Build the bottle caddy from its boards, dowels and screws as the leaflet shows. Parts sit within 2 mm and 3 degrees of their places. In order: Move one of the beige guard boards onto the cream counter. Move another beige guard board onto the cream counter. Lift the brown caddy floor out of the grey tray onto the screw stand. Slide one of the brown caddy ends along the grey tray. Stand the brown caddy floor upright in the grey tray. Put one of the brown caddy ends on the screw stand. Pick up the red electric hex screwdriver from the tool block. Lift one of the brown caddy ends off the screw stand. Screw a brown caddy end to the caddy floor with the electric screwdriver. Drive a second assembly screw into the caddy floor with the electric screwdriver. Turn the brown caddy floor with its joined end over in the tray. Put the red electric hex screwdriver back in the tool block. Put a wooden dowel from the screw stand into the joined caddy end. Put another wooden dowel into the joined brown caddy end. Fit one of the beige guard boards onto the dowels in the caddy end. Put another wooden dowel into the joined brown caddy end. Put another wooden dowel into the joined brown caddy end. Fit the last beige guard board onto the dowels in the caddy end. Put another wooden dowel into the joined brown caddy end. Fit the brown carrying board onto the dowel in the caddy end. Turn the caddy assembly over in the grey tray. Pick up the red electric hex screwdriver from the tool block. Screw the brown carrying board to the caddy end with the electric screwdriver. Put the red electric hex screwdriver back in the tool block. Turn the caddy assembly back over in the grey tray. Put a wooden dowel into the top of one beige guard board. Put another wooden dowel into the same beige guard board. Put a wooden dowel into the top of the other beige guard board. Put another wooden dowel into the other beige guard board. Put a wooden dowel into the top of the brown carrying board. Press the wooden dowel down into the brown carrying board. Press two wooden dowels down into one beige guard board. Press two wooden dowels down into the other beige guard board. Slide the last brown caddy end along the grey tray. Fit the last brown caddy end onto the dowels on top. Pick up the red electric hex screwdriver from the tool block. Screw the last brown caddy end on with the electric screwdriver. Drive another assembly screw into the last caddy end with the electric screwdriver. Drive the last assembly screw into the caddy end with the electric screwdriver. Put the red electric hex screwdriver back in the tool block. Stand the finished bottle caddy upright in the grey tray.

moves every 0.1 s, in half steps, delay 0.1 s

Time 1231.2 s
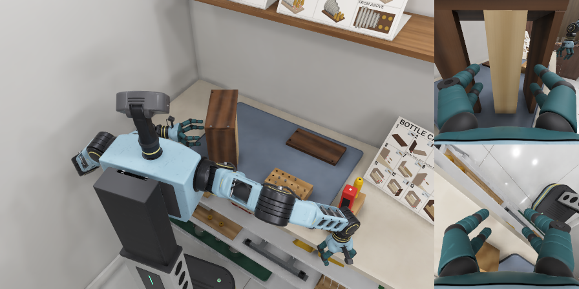C545 R583810414500600499401500486055t519464631i519536631m481536631r481464631e526707398 L462780551600501491491500400086t519552631i519449631m481448631r481551631e340786520

hold
R498500500
hold
R498500502
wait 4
R498492498e496500494 L498494500e498492502
R498482498e496490494 L498484500e498482502
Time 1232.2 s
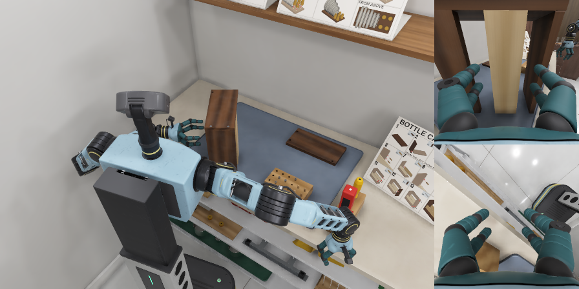C545 R583810414500600499401500486055t519464631i519536631m481536631r481464631e526707398 L462780551600501491491500400086t519552631i519449631m481448631r481551631e340786520

R498470498e498476496 L498472500e500470500
R498458500e500460500 L498460500e500458500
R498448500e498450500 L498448500e500450502
R498436500e496444500 L498436500e498444506
